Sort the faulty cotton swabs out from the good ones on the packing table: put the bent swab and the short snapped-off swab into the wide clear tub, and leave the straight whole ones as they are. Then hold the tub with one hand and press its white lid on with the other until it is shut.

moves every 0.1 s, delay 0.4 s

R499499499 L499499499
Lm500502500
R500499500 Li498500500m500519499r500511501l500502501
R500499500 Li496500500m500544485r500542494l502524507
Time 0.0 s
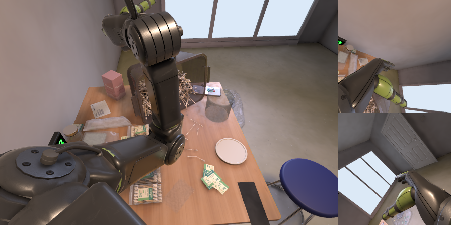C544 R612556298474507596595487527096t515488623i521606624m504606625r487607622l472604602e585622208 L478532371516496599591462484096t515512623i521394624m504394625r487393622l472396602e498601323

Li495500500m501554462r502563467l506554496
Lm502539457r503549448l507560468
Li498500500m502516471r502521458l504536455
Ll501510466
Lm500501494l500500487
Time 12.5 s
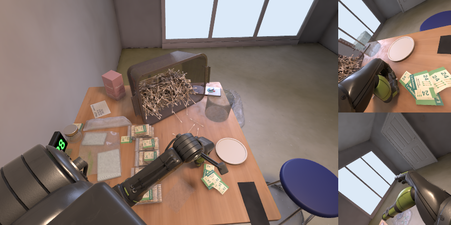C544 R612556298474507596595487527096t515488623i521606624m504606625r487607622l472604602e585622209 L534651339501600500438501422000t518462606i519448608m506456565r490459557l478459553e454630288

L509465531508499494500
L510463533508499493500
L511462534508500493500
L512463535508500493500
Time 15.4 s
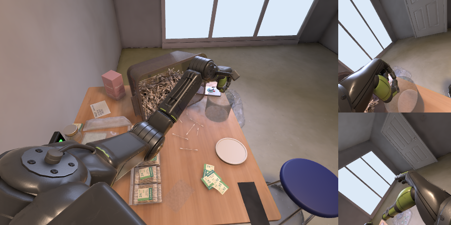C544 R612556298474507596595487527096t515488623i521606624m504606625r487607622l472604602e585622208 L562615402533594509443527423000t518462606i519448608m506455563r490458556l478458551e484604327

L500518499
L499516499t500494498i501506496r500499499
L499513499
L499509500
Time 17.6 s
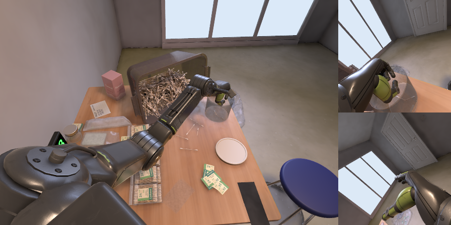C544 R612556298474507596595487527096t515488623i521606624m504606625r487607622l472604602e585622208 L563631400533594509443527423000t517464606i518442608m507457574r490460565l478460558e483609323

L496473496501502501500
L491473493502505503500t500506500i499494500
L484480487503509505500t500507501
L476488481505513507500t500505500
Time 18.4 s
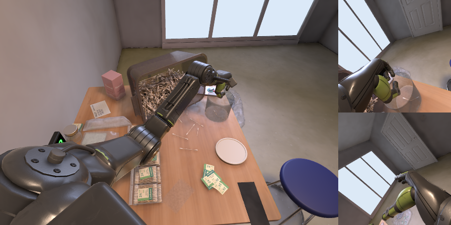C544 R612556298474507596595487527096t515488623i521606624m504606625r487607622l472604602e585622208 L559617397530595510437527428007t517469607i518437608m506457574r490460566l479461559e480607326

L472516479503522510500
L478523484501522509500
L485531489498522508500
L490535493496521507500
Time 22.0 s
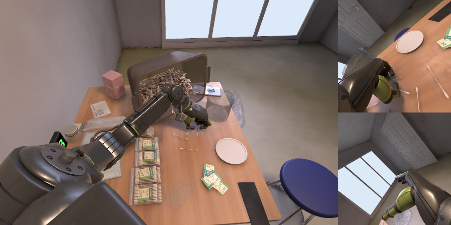C544 R612556298474507596595487527096t515488623i521606624m504606625r487607622l472604602e585621208 L532649374502600500400502495010t517471607i518435608m506457574r490460566l479461559e455611324

L503503502
L503503502
L499499499
hold
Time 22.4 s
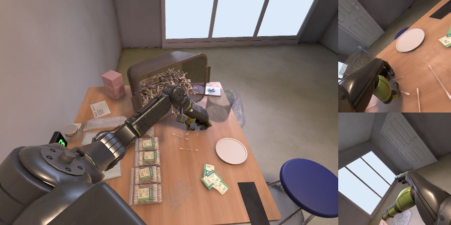C544 R612556298474507596595487527096t515488623i521606624m504606625r487607622l472604602e585622208 L533651375502600500400502495010t517471607i518435608m506457574r490460566l479460559e456611324

hold
hold
hold
hold
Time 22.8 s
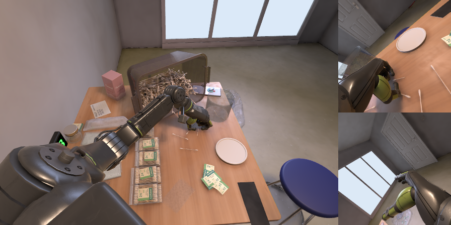C544 R612556298474507596595487527096t515488623i521606624m504606625r487607622l472604602e585622209 L534652376502600500400502495010t517471606i518435608m506457574r490460566l479460559e457611324

hold
Li499499500
L500500500t500495500i500505500
hold
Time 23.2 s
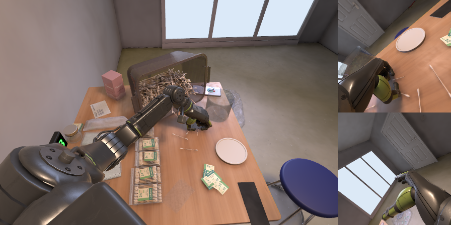C544 R612556298474507596595487527096t515488623i521606624m504606625r487607622l472604602e585622208 L533652376502600500400502495010t517471606i518435608m506457574r490460566l479460559e457611324

L500500499
Li500505500
Lt500499500
Lt500498500i500505500
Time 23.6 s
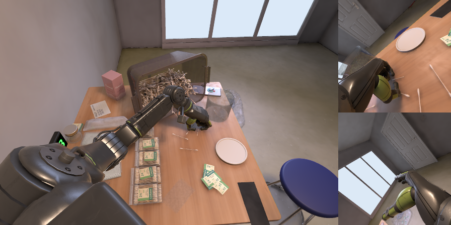C544 R612556298474507596595487527096t515488623i521606624m504606625r487607622l472604602e585622208 L533652376502600500400502495006t517468606i518437608m506457574r490460566l479460559e457611324

Lt500497500i500505500
L500501500
Lt500497500i500504500
L499500499t500497500
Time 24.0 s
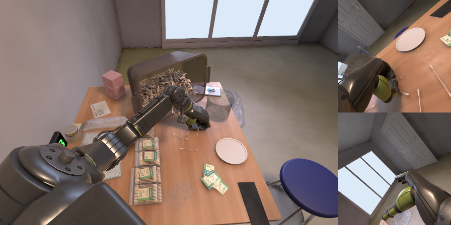C544 R612556298474507596595487527096t515488623i521606624m504606625r487607622l472604602e585622209 L533652376502600500400502495001t517466606i518442608m507457574r490460566l479461559e457611324

Lt500502500i500500501
Lt501500498i501502498m500500499r500500499
Lt501497497i501504497m500500497r500500497l500500498
Lt501493497i501507497
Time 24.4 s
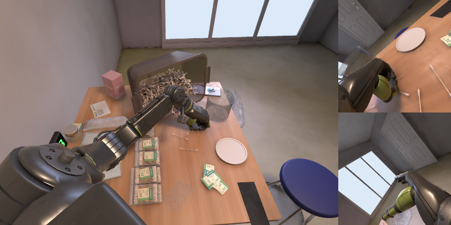C544 R612556298474507596595487527096t515488623i521606624m504606625r487607622l472604602e585622209 L534652376502600500400502495000t517463607i519447608m507457574r490460566l479460559e457611324

Li501506498m500500497r500500497l501500497
Lm500500497r500500497
Lt500495498m500500497l501499498
Lm500500497r500500497l500500498
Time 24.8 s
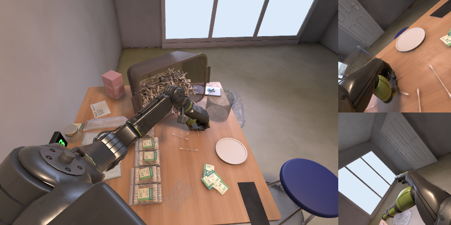C544 R612556298474507596595487527096t515488623i521606624m504606625r487607622l472604602e585622208 L533652375502600500400502495000t518463605i519448607m507457572r490460564l479460558e457611324

hold
L500499500t501495498i500505497m500500497r500499497l500500498
L500498500
L500497500t501496498m500500497r500499498l500499498
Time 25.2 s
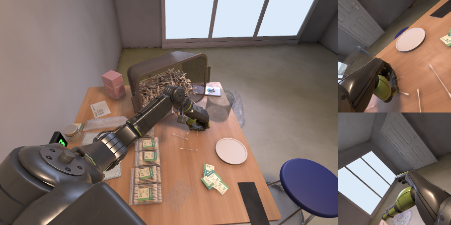C544 R612556298474507596595487527096t515488623i521606624m504606625r487607622l472604602e585622208 L533652376502600500400502495000t518461605i520449608m507457569r490460561l479460555e457611324

L500493499t502497499i501503499m500499498r500499498
L500486499501500500500t501498499i500502499m500499500r500499500l500499500
L500477499503500499500
L500468499505500497500m500500502r500500502l501500501
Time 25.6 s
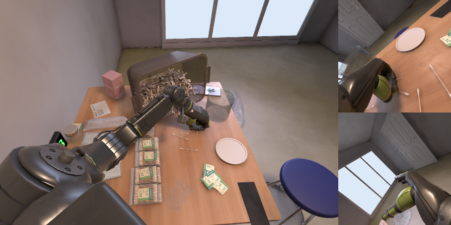C544 R612556298474507596595487527096t515488623i521606624m504606625r487607622l472604602e585622208 L533652376501600500400501495000t517461606i519449607m507457565r490459558l479460553e457611324

L499458499507500496500m500500502l501501501
L500451499508499496500
L504453502508497496500
L508459507508493495500
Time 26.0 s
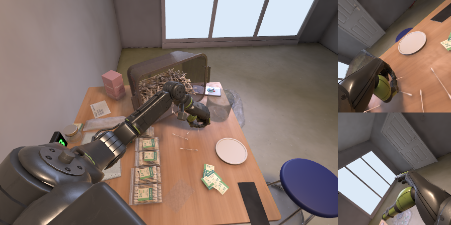C544 R612556298474507596595487527096t515488623i521606624m504606625r487607622l472604602e585622208 L533645375503600503400503495000t517461606i519449608m507456564r490458558l478459552e456611325

L514471515507488496500i501503498
L519481522506484497500t502497499
L525489527505479498500
L528494530505476498500t501496499i500504498m500500499r500499499l500499500
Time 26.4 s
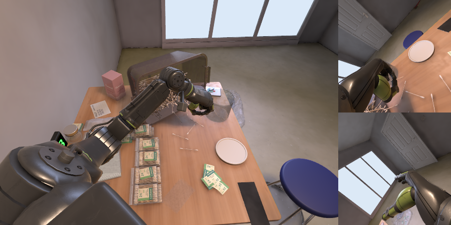C544 R612556298474507596595487527096t515488623i521606624m504606625r487607622l472604602e585621208 L534628376508599513401509493000t517461606i519449608m507456566r490458559l479460553e452608327

L529497532505476498500
L527497531505476498500t501496498i501505497l500499499
L524497527505479498500t500495497m500500499
L521497522504483499500i501506496r499500499
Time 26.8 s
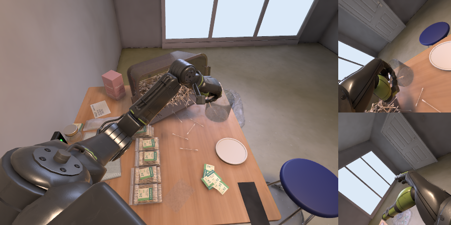C544 R612556298474507596595487527096t515488623i521606624m504606625r487607622l472604602e585622208 L543619387507597525407515468000t518461606i520449608m507456566r490458559l479460553e460607329

L515498516503487499500t500494497m500499498r499500498l500500499
L509499510502492499500
hold
L500499500501499500500
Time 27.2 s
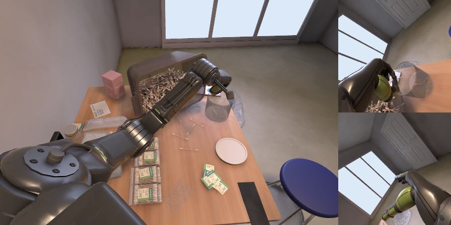C544 R612556298474507596595487527096t515488623i521606624m504606625r487607622l472604602e585622208 L553618399501595531420520443000t518461606i520449608m507456565r490458558l479459552e476604330

hold
hold
hold
hold
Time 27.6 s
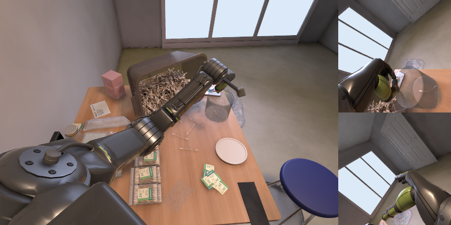C544 R612556298474507596595487527096t515488623i521606624m504606625r487607622l472604602e585622208 L558617404498594534428522434000t518461606i519449608m507455563r490458556l478459551e483601330

L499499500
L499500501
hold
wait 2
L500500498
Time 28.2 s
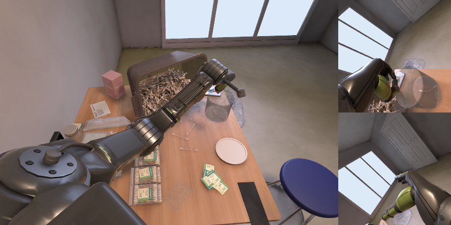C544 R612556298474507596595487527096t515488623i521606624m504606625r487607622l472604602e585622208 L558617404498594534428522434000t518461606i519449608m507455563r490458556l478459551e483602329

L501503497
L502508496
L502513496
L502518496
L501520497
L500518498
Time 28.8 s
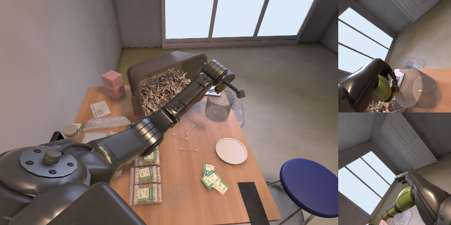C544 R612556298474507596595487527096t515488623i521606624m504606625r487607622l472604602e585622208 L558618404498594534428523434000t518461606i519449608m507455563r490458556l478459551e483602329

L500515499
L500511499
L500506500t500496498i501505497
Lt500499499i500502499
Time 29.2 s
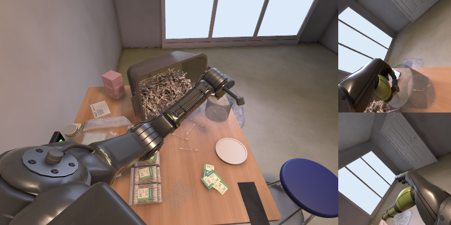C544 R612556298474507596595487527096t515488623i521606624m504606625r487607622l472604602e585622208 L559626403498594534428522434000t518461606i519449608m507455563r490458556l478459551e483605327

Lt500501500i500499500
Lt500503500i500497500
Lt500505501i499495500
L499499499t500503500i499493500m500501503r500501502l500501502
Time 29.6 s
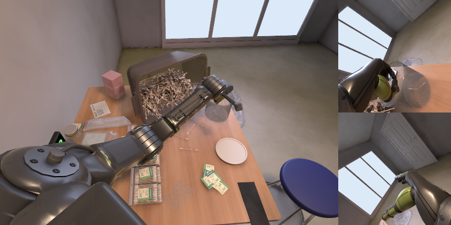C544 R612556298474507596595487527096t515488623i521606624m504606625r487607622l472604602e585622208 L559631403498594534428522434000t518461606i519449608m507455563r490458556l478459551e483606326

Lt500501500m500501506r501503503l501503503
Lt500499500r500501506l501502505
Lr500500504l500500504
Lm499500502r500501503l500500503
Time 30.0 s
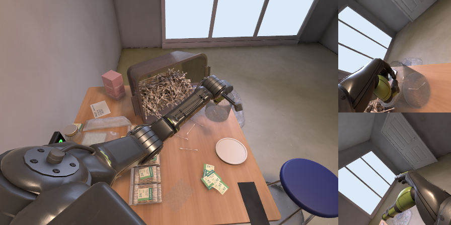C544 R612556298474507596595487527096t515488623i521606624m504606625r487607622l472604602e585622208 L559631403498594534428522434000t518464606i519446608m507455563r490458556l478459551e483606326

Lm499500502r500500502
Lm500500502r500500502l501500502
Lm500500502r500500502
Lm500500502r500500502
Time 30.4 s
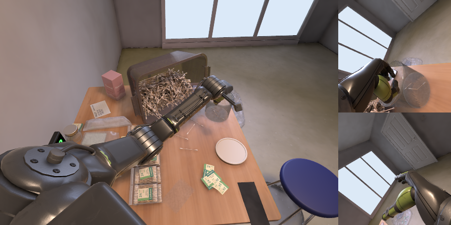C544 R612556298474507596595487527096t515488623i521606624m504606625r487607622l472604602e585622208 L559631402498594534428523434001t518465607i518441608m507456569r490459562l478461556e483606326

Lm500500502l500500501
Lm500500502
Lm500500502
hold
